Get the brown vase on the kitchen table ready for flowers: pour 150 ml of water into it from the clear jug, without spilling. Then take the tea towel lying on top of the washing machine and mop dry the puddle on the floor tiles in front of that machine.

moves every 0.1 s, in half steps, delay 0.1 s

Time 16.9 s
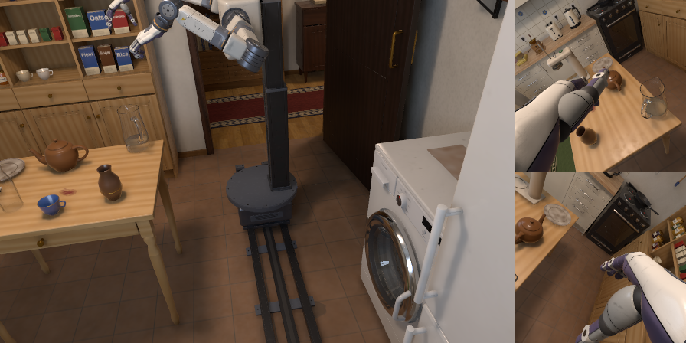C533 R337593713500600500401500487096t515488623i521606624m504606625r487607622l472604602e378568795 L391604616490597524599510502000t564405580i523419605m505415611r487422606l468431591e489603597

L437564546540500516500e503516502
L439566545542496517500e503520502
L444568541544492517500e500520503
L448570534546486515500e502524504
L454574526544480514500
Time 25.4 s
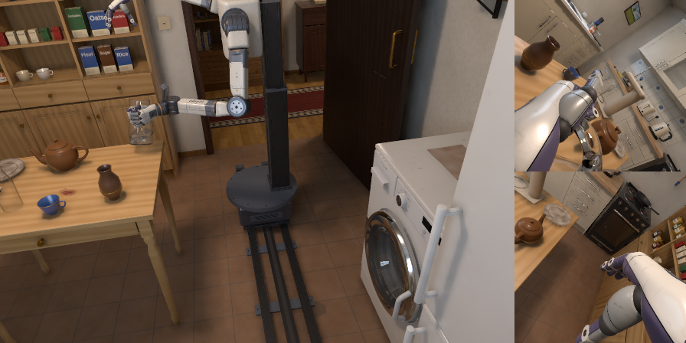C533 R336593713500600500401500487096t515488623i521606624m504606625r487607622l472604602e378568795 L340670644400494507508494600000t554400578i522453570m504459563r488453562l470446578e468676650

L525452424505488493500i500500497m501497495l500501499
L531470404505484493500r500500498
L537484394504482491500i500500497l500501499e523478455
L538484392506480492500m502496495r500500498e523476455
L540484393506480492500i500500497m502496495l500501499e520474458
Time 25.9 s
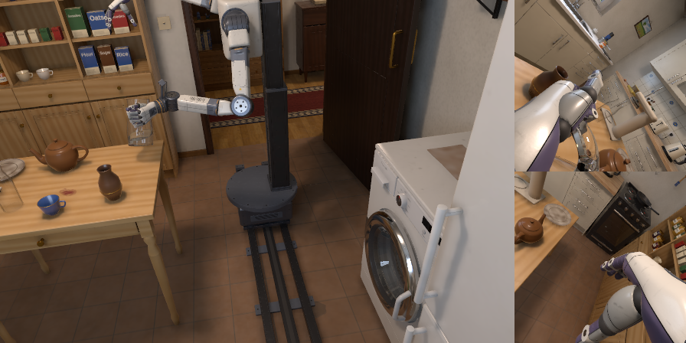C533 R336593713500600500401500487096t515488623i521606624m504606625r487607622l472604602e378568795 L346662622400498495495493600000t554400578i522453567m503461561r488454560l470447577e473673642

L538484395505480493500r500499498l500501499e518476461
L537484394504480491500i500500497m502496495e515476462
L537484394506480492500r500499498l500501499e512474462
L537482394506480492500e510472463
L537484394506478492500i500500497m502496495l500501499e507472463
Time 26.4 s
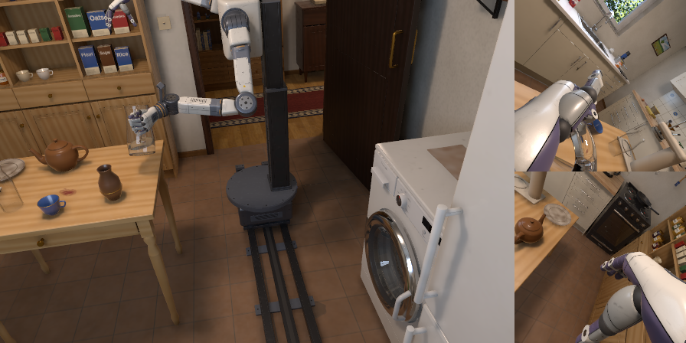C533 R336593713500600500401500487096t515488623i521606624m504606625r487607622l472604602e378568795 L357660591403504477477493597000t554400578i522453565m504461559r488455559l470448576e478665631

L535484392501478491500t503501500r499499498l500501499e502472462
L532484393500480490500t505502501e498470464
L528486392498480486500t508504501l500501499e494470464
L525486393494480484500t508504502i500500497r500499498e487468463
L522488393490480480500l500501499e480468463
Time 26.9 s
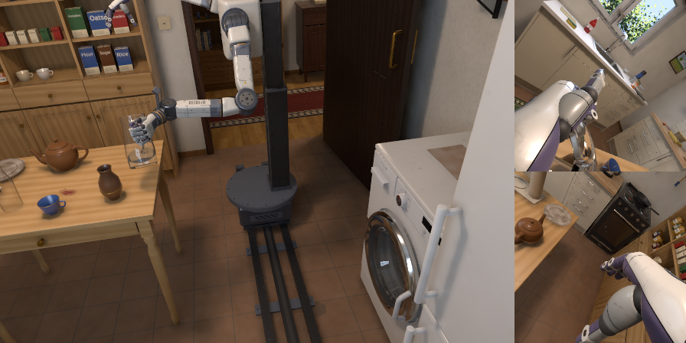C533 R337593713500600500401500487096t515488623i521606624m504606625r487607622l472604602e378568795 L364658563409510460460501592000t561403579i522453564m504462558r487455558l470449575e477659623

L518488395486482478500l500501499e474468467
L512492400485482477500m502496495r500499498e467470471
L509492408483484476500l500501499e464472474
L505492420483486476500e461474479
L503492431483488476500r500499498e460476481
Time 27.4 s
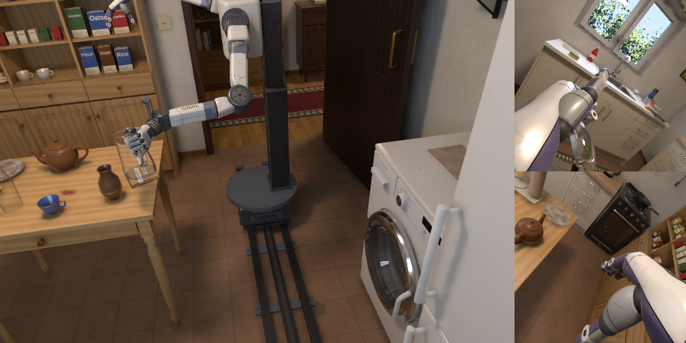C533 R337593713500600500401500487096t515488623i521606624m504606625r487607622l472604602e378568795 L368657537418518445450524583000t565404580i522454564m504462558r488456557l470449574e469653616

L497492446485490477500l501501499e462478485
L492490460485492477500e462482488
L487490473486494478500r500499498e465486494
L484488484487494476500l500501499e468488497
L482490497489496477500e473490496
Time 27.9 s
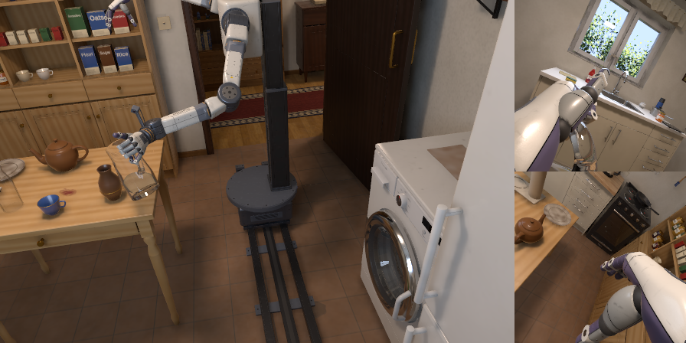C533 R337593713500600500401500487096t515488623i521606624m504606625r487607622l472604602e378568795 L365657526425523437451545575000t565404580i522454564m504462558r488456557l471450573e460649615

L479488505490498480500r500499497
L477488511490500480500l500501499
L478488514491500479500i500500497
L478490517491500479500l500501499
L477488518490500480500l500501499
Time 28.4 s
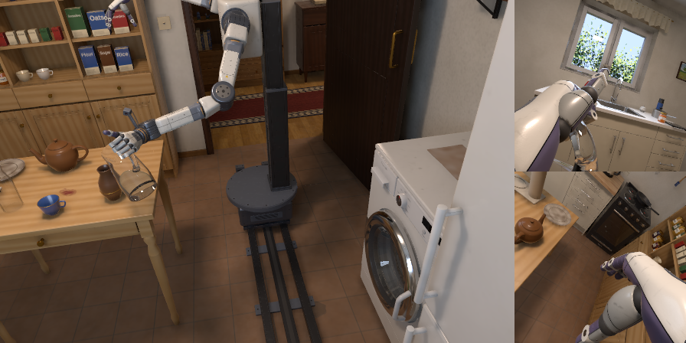C533 R337593713500600500401500487096t515488623i521606624m504606625r487607622l472604602e378568795 L360656528429526434457558569000t565404580i523453564m504462558r488457556l471451572e456648615

L477488518490500480500
L478488517491502479500l500501499
L482490514493502483500
L487490511493500485500l500501499
L494492508i500500497r500498497
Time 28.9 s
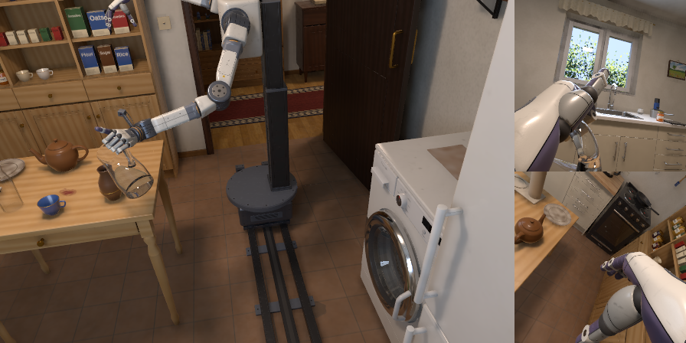C533 R337593713500600500401500487096t515488623i521606624m504606625r487607622l472604602e378568795 L355655531432529432466569564000t565404580i522453563m504462557r488457556l471453570e452647615

L499492504500500493500i500500497l500500499
Ll500500499
hold
Lr500498497l500500499
hold
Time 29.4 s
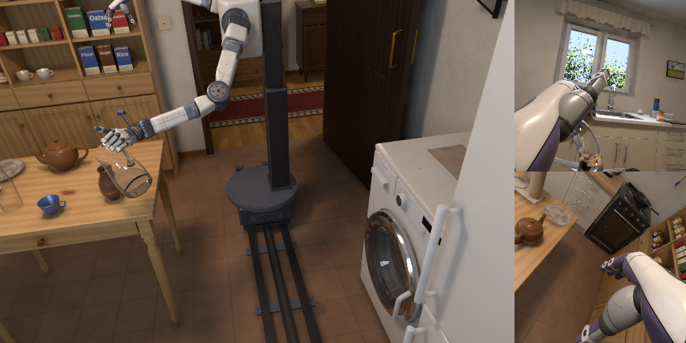C533 R337593713500600500401500487096t515488623i521606624m504606625r487607622l472604602e378568795 L354655531433529432467570563000t565404580i522453562m504462557r488458555l471453569e451647616

Ll500500499
L502494504499500494500l500500499
hold
Ll500500499
L502492501502500494500l500500499
